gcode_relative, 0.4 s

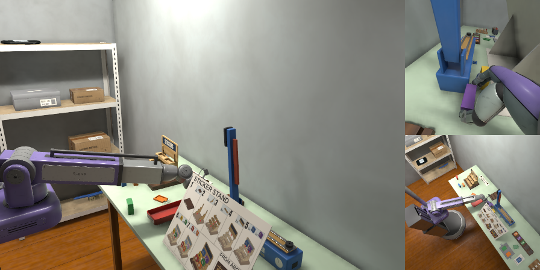R 713 -340 46, 50 -13 -86, -26 -97 0, 51, tips 15 12 123, 23 77 123, 7 79 123, -8 29 73, -16 31 63. Base. Camera -38 -1244 797, 56 76 -31, 81 -59 1

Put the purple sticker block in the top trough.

G91 G1 X-0.7 Y-1.0 Z1.9 A0.0 B0.0 C0.0 S36.1
M100 (ring) 0.4 -1.2 -7.2
M100 (little) -0.5 0.6 -4.5
